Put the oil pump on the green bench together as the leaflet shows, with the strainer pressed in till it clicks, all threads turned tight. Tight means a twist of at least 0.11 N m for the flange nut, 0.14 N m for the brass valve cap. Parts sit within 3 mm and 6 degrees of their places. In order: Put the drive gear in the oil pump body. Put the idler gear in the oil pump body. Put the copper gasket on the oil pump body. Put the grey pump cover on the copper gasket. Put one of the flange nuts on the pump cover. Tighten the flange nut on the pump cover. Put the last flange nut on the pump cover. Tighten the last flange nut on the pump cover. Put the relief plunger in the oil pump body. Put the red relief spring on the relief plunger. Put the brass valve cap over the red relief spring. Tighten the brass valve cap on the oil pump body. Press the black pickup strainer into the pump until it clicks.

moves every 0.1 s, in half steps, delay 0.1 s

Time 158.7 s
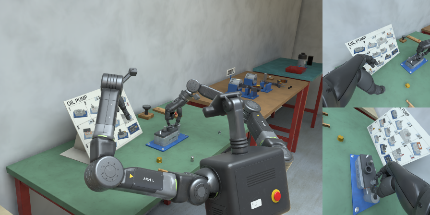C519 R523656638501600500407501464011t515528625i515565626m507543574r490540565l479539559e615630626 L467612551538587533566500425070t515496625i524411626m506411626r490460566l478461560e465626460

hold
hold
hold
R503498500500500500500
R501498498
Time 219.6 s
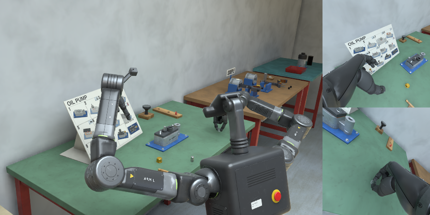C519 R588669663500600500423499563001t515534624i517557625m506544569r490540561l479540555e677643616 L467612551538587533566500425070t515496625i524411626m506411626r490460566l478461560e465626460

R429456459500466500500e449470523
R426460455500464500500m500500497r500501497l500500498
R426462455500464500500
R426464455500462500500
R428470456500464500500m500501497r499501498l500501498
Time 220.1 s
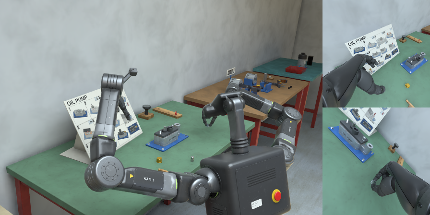C519 R569658652500600500407500536001t515534624i516557625m506544565r491541558l479540553e664636622 L467612551538587533566500425070t515496625i524411626m506411626r490460566l478461560e465626460

R428474456499464502500e434482520
R426476455499464502500e432480516
R426476455500464500500r500502499l500501499e426480514
R426478455500462500500e423486511
R426478455499462502500e420492509
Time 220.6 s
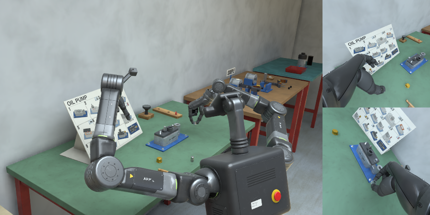C519 R549652640501600500400501503002t515534624i516557625m506545563r490542556l478542551e647631626 L467612551538587533566500425070t515496625i524411626m506411626r490460566l478461560e465626460

R425478457500464503500e415492506
R425480457502464501500e412488499
R425482454500464500500
R420484450499464502500
R417492451500466500500
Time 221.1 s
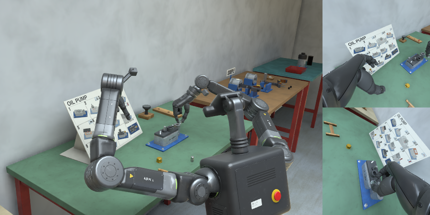C519 R529647629500600500405500470002t515534624i516557625m506545563r490543556l478542550e625628626 L467612551538587533566500425070t515496625i524411626m506411626r490460566l478461560e465626460

R416496450502466501500
R420500453502468501500e402500469
R431504458499474502500e416498467
R458516473499484502500
R485524487
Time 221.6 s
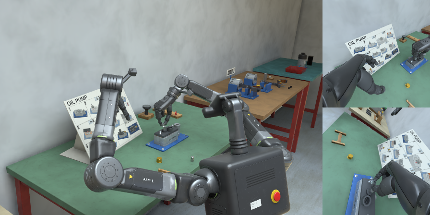C519 R508648617500600499416500445002t515534624i516557625m506545563r490543556l478542550e599627620 L466613551538587533566500425070t515496625i524411626m506411626r490460566l478461560e465627460

R500520497502498501500
hold
hold
hold
R501504498
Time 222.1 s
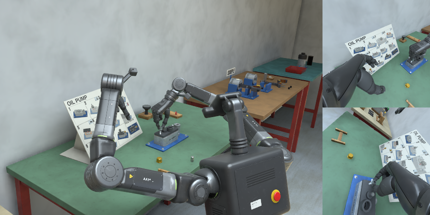C519 R507651616500600500417500444002t515534624i516557625m506545563r490543556l478542550e597629620 L467612551538587533566500425070t515496625i524411626m506411626r490460566l478461560e465626460

R500510500
R500514500498500499500
R501514498
R503514500
R503512500
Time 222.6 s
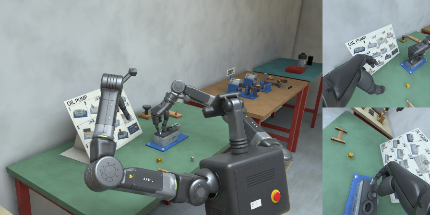C519 R506655616500600499417500444002t515534624i516557625m506545563r490543556l478542550e597631620 L466612551538587533566500425070t515496625i524411626m506411626r490460566l478461560e465626460

hold
hold
hold
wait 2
R503500500500516500500
R503500500500536500500
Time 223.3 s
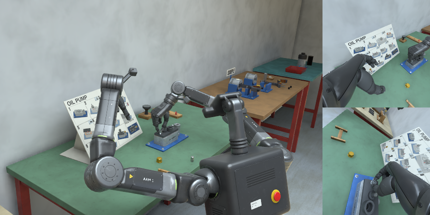C519 R506656616500600499417500445002t515534624i516557625m506545563r490543556l478542550e597632621 L467612551538587533566500425070t515496625i524411626m506411626r490460566l478461560e465626460

R504498501502566501500e545472510
R503498502502590501500t503512496i502490496
R504498501500600500500e547424482
R504500501499602502500
R504498501500602500500e500414451
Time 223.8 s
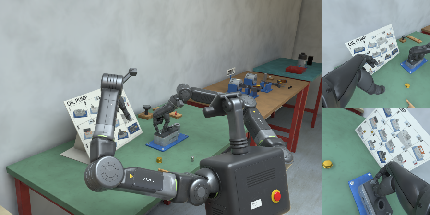C519 R507656617501600500401501511002t515534624i516557625m506545563r490543556l478542550e608622621 L467612551538587533566500425070t515496625i524411626m506411626r490460566l478461560e465626460

R503500500500604500500
R503500500500606500500
R504498501502610501500e437466443
R504498501500612500500
R503500500500612500500e410508451
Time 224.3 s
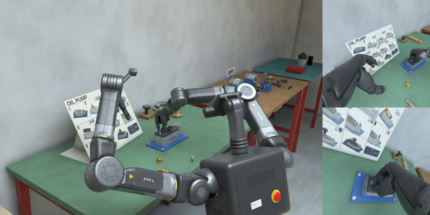C519 R507656617500600500451500587002t515534624i517557625m506545563r490543556l478542550e601605607 L466612551538587533566500425070t515496625i524411626m506411626r490460566l478461560e465626460

R504498498500584500500e427520468
R504498498500542500500
hold
hold
Ri501492497
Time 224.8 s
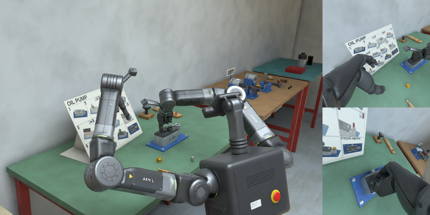C519 R508656617500600501497499600002t515533624i517556625m506545563r490543556l478542550e588606600 L467612551538587533566500425070t515496625i524411626m506411626r490460566l478461560e465626461

R504498498498498499500t501506499i500496499e495510507
R502498497498496499500t499500500i500500499e496512509
R502496497500490500500t500499500i500501500e501512513
R504494498500478500500t500498500i500501500e510512520
R504494498500448500500t500497500i500501500
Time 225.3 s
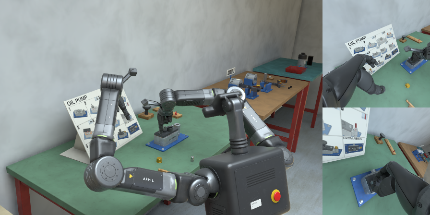C519 R507656617500600500491500600004t515532624i516558625m506545563r490543556l478542550e589608602 L466612551538587533566500425070t515496625i524411626m506411626r490460566l478461560e465626460

R503492500500418500500t500497500i500502500
R503494500500402500500t500499500e567526558
R503496500499400502500
R503498500499398502500
R503498500499400502500e534556546
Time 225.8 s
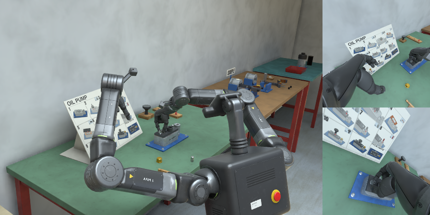C519 R508655617500600500425500566008t515530624i516561625m506545563r490543556l478542550e603613614 L467612551538587533566500425070t515496625i524411626m506411626r490460566l478461560e465626460

R501498498500398500500i500499499
R501496498499398502500
R502502501499398502500
R502502501500400500500
R503504500500398500500e440532487
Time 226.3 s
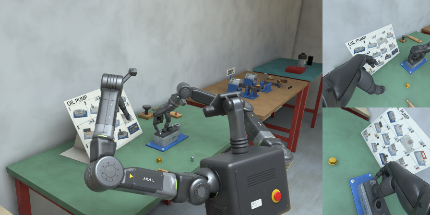C519 R507655617500600500402500481008t515530624i516562625m506545563r490543556l478542550e606630623 L466612551538587533566500425070t515496625i524411626m506411626r490460566l478461560e465626460

R502504497500404500500i500498500
R504500498500440503500
R504500498500476500500i500498500
R504498501500496500500
Rt500499500
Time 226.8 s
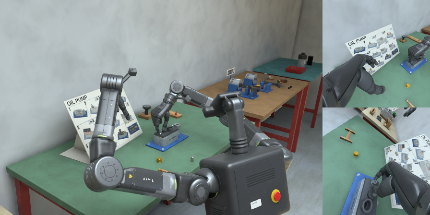C519 R507656616500600500426500433007t515531624i516561625m506545563r490543556l478542550e594635620 L466612551538587533566500425070t515496625i524411626m506411626r490460566l478461560e465626460

Rt500502500i499502500m500499512r500497511l501497509
R502498501t500504500
R502498501503502500500
R502498501503504500500t500504500i500501500
R503498500500504500500t500503500i500501500
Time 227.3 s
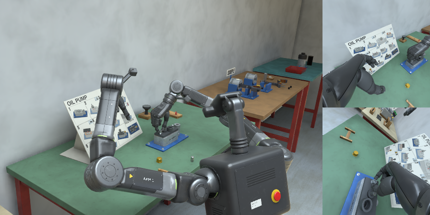C519 R507656617500600501425501434004t515534624i515563625m506544574r490540566l479539559e593635620 L467612551538587533566500425070t515496625i524411626m506411626r490460566l478461560e465626460

Rt500503500
R504498498500504500500t500499500i500501500
R504496498500510500500t500503499i500496499m500500499r500500499
R503496500500518500500t501507497i501492498m500500497r500500497l500500498
R503498500500548500500t501511496i501489497l501500497e540486513
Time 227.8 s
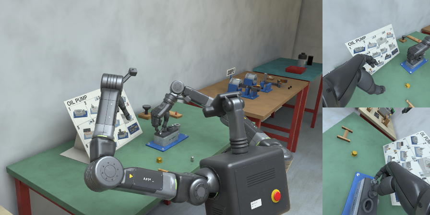C519 R507656617500600500421501438002t515536624i515562625m506544574r490540566l479539559e595635620 L466612551538587533566500425070t515496625i524411626m506411626r490460566l478461560e465626460

R503498500502580501500m500500497r500500497
R506496499502598501500i501493498m500500497r500500497l501501497
R503498500499602502500m500500497r500500497e543442494
R503498500499602502500m500500497r500500497l500500498
R503498500499602502500i501492498m500500497r500500497l500500498
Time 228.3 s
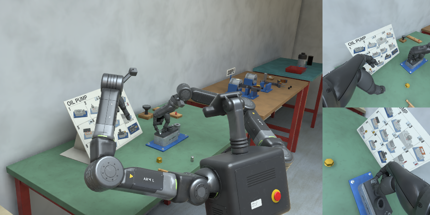C519 R507656617501600500400501509000t515537623i516560624m507544569r490540561l479540555e607626622 L467612551538587533566500425070t515496625i524411626m506411626r490460566l478461560e465626460

R503498500500600500500
R502498501500600500500m500500497r500501497l500501498e461438448
R502498501500602500500
R502498501500602500500t502511497i501494498m500500497l500501498
R502498501500602500500
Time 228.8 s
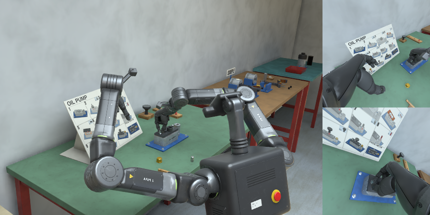C519 R508656617501600500445501583001t515535624i516559624m507544565r490541557l479540552e602610611 L466612551538587533566500425070t515496625i524411626m506411626r490460566l478461560e465626460

R502498501500596500500m500501498r499501499l500501499e418504449
R503498500501562498500
R503498500500526500500i500496498r500501499
Rt504512496r500502499
hold
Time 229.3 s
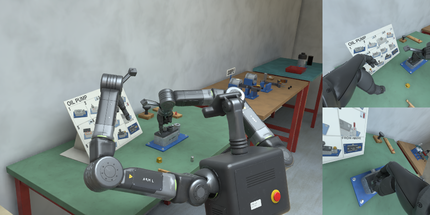C519 R507656616500600500497500600002t513535624i516559624m507545563r490542556l478541551e588608602 L466612551538587533566500425070t515496625i524411626m506411626r490460566l478461560e465626461

Rt503510497i500497499r500501500
R502498501498498499500t500503499i500499500r500499500e495512507
R503498502498496499500t499499500i500501500e496516512
R503498502498490499500t500498500i500501500r500499500
R503496500500478500500t500499500i500502500
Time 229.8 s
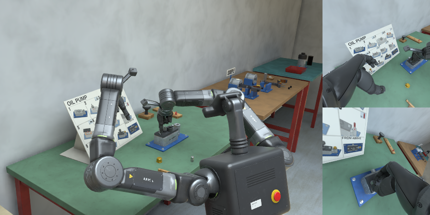C519 R507656617501600500495500600004t513533624i516559624m507545563r490542556l478542551e588610603 L466612551538587533566500425070t515496625i524411626m506411626r490460566l478461560e465626460

R503494500499442502500i500501500
R503494500497406500500i500499500
R504496501498388499500
R503500500500384500500
R501502498499386502500t500499500i499500500m500500501r500500501l500500501
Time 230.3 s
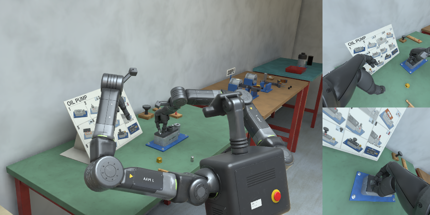C519 R508655617502600500433501574005t513532624i516560624m507545563r490542556l478542551e600614613 L467612551538587533566500425070t515496625i524411626m506411626r490460566l478461560e465626460

R501502498499392502500t501497500i500501501m500499503r500499502l500499502
R503500500499428502500i500501500e514546525
R503498500m500500502r500500502
R502496497499494502500i499502500m500500505r500499504l500500503
Rr500499504
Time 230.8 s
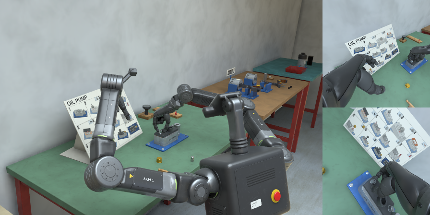C519 R507656617501600501402501521008t514529624i516561624m507544566r490541559l478541553e607626622 L466612551538587533566500425070t515496625i524411626m506411626r490460566l478461560e465626460

Ri500502501r500499504l500500503
Ri500502501m499501503r500500504
Rm499500502l500500502
R504498501m500500502
Rm500500502r500500501
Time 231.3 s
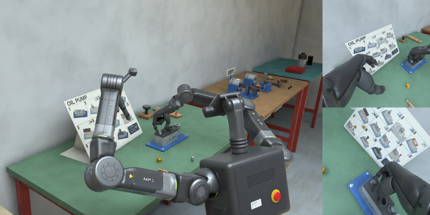C519 R507656617501600501402500520010t514529624i515565626m506544571r490540565l478540557e607626623 L466612551538587533566500425070t515496625i524411626m506411626r490460566l478461560e465626460

Rt501500500m500500502r500500501l501499502
hold
Rm500500502l501499502
hold
Rt500504500i500494500m500500501
R503498500500502500500
Rt500504500i501494500
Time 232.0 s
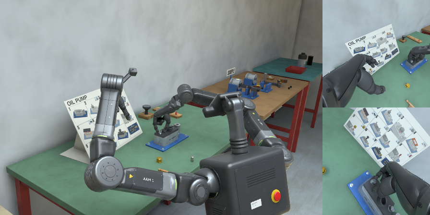C519 R508656617501600500402500521007t515531624i515562626m506544574r490540566l479539560e607626623 L467612551538587533566500425070t515496625i524411626m506411626r490460566l478461560e465626460

R503498500500502500500t500504500i501495500
R504498498500504500500t500504500i500499499
R504498498500504500500t500504500i500499499
R504498498500506500500t500501499i501493498
R503498500500510500500t501505498i502488497m500500498r500500498l500500499
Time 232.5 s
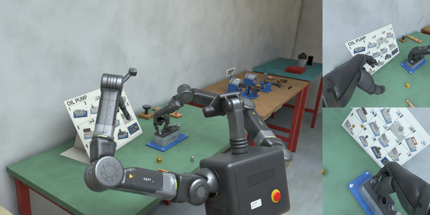C519 R508656617501600500403501524002t515535625i516561626m506544574r490540566l479539560e607626623 L467612551538587533566500425070t515496625i524411626m506411626r490460566l478461560e465626460

R503498500500530500500t501509496i503484495m500500497r500500497l500500497
R504498498500566500500t501511497i502484495m500500497l501500497e487458476
R505498496500598500500m500500497r500500497
R504496498502612501500t501511497m500500497r500500497l501501498
R503498500502616501500m500500497l500500498e429454437
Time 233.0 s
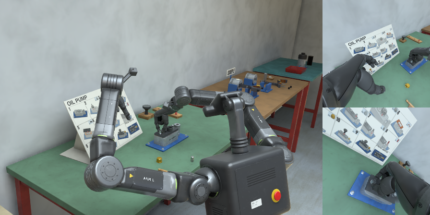C519 R508656617501600499428501570001t515535624i516558626m506544571r490540562l479539557e604618618 L467612551538587533566500425070t515496625i524411626m506411626r490460566l478461560e465626460

R503498500501616498500i502486495m500500497r500500497l500500498
R503498500501600498500t502512496m500500497r500500497l500500498
R504498498503558500500
Rt504512496i502488496m500500497r500501498l500501498
R504496501500502500500
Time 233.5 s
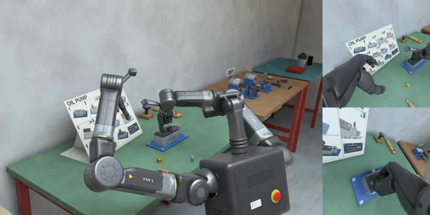C519 R508656617500600500496500600001t513534624i516556626m506544566r491540559l479540553e588612605 L466612551538587533566500425070t515496625i524411626m506411626r490460566l478461560e465626460

Rt504511497i502490497m500500497r499501498l500501498
R501498498t503507498i501495498m500501498r499501499
Rt503506499i501496499m500500499r499502500l500501500
Rt503507498m500500501r500501501l500500501
R501498498m500499502
Ri500495498m500500502r500500501l501499501
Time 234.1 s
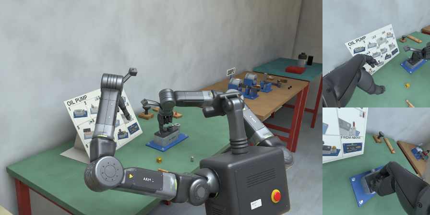C519 R508656617501600500496500600002t514533624i516557626m507544564r490542558l478541552e588612604 L467612551538587533566500425070t515496625i524411626m506411626r490460566l478461560e465626460

R500498500t503508498i500494498m500500502r500500501
Rt504509498i501493498m500500501
Rt504510497i501492497m500500499r500500499l500501500
Rt504509498i501492498r500501499l500501499
Rt501504499i500497499m500500499
R501498498500498500500t500499500i500501500m500500501r500500501l500499500
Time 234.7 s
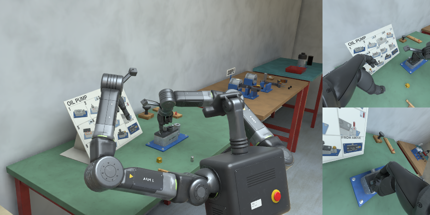C519 R508656617501600500496500600002t514533624i516557626m507544565r490542558l478541552e587612604 L467612551538587533566500425070t515496625i524411626m506411626r490460566l478461560e465626460

R501496498500490500500t500499500i500502500
R503496500500482500500t501498500i500502500
R504494501499450502500t501498500i500502500
R504492501499414502500t500496500i499505500l501500501
R504494501500392500500t500496500i499506500m500499503r500498503l501499502
